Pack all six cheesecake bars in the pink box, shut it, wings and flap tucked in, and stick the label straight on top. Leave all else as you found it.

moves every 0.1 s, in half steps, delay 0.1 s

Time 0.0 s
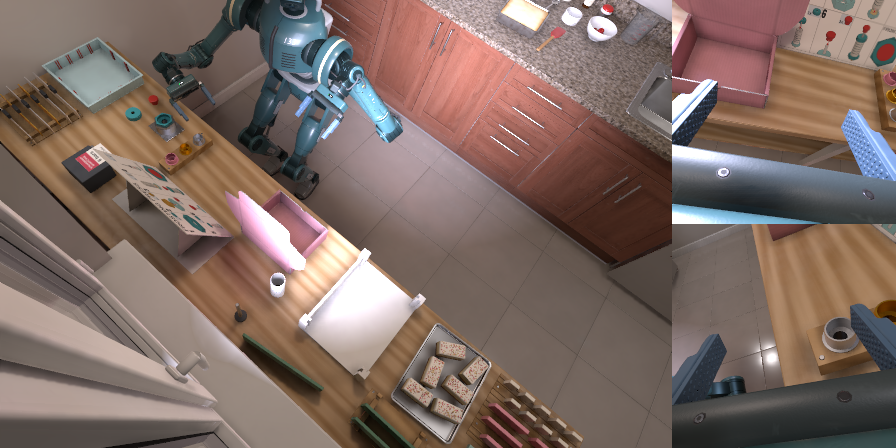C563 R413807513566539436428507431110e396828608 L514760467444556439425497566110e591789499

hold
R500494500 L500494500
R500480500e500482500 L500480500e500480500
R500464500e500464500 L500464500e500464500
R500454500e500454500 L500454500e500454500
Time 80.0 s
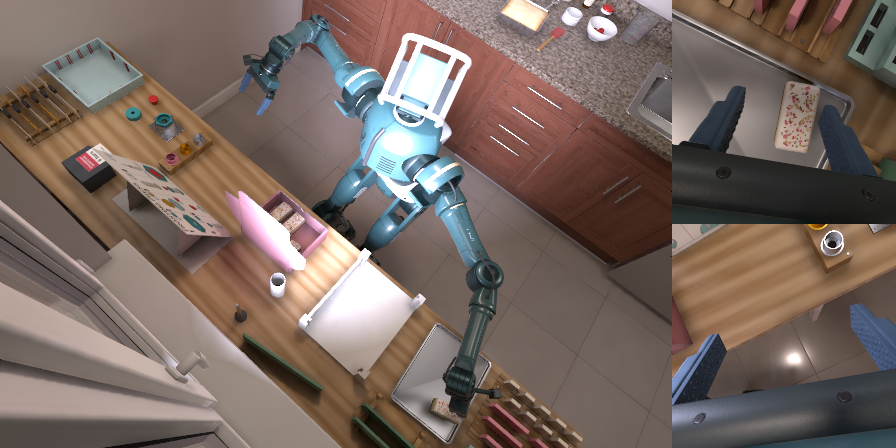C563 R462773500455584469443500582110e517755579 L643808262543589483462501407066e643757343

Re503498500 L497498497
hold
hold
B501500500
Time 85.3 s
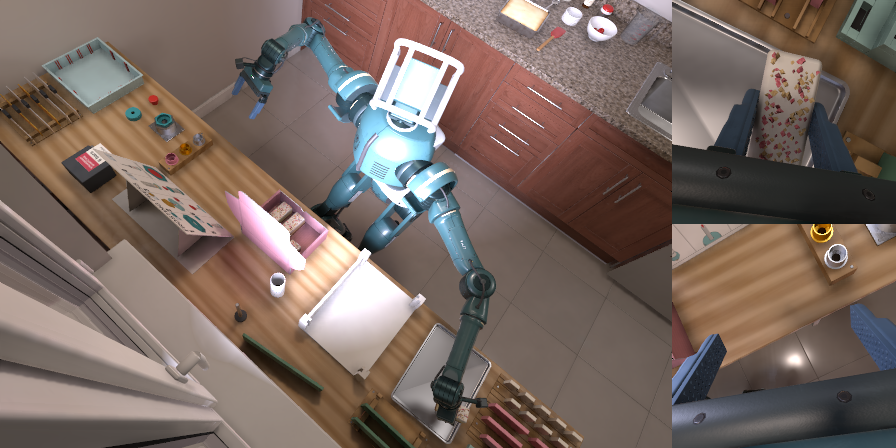C563 R457773495455584469444500583110e512755574 L635812259543588480459500409043e643758339

L427474575500536500500
L422490581500538500500
L421498583503538500500
L418500582503538500497
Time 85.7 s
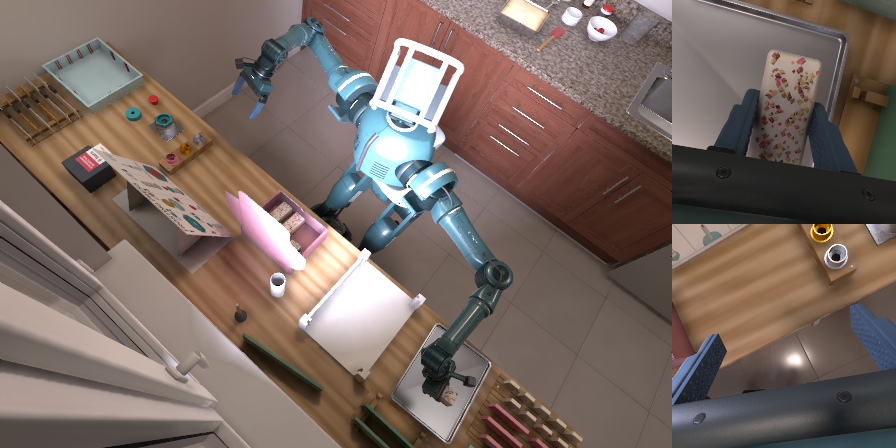C563 R457773495455584469444500583110e512755574 L620808274537588469437499422043e653757345

L418498582503538500497
L417498584503538500497
L419500584503536500497
L418500582501538502497
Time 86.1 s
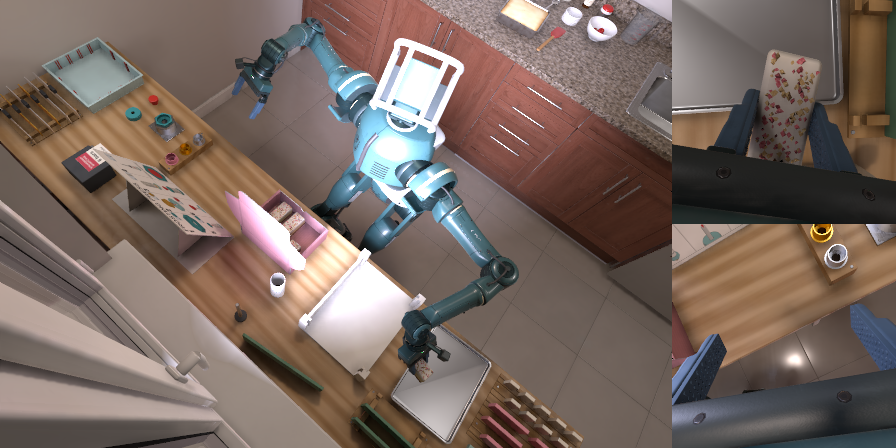C563 R457773495455584469444500583110e512755574 L603807291527588461418500443043e655756346

L418500582501538502497
L418500582502538499497
L417500584502538499497
L418498582503538500497
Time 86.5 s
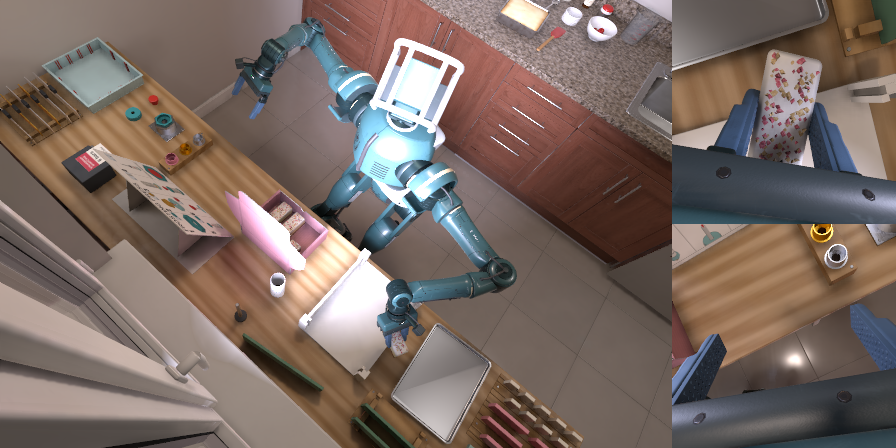C563 R457773495455584469444500583110e512755574 L589806306517588456407500464043e653757344

Re500502500 L418498585501538502500e455498476
Re500504500 L418498585501538502500e445496474
L417498584501538502500e437498470
L419498584502538499497e427500471
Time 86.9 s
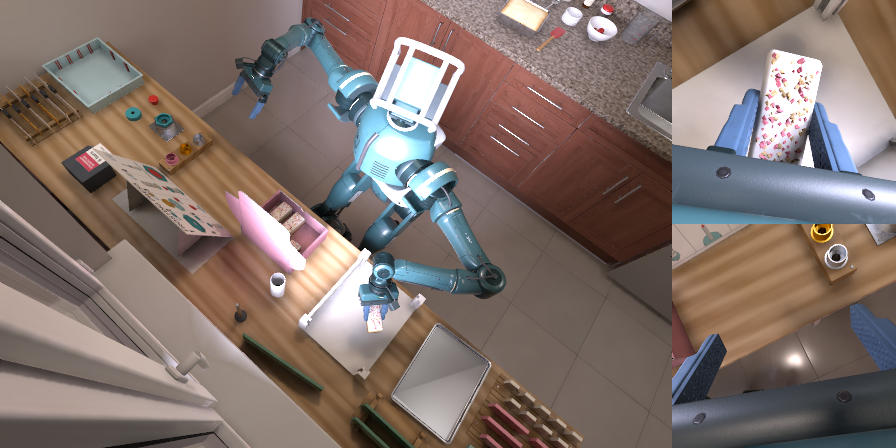C563 R457773495455584469444500583110e512755574 L571806323504588453400500491043e643757339

L419496584500538500497e418500473
L419496584501538502500e415498479
L419498584503538500500e409498484
L421496583501538502500e406496490
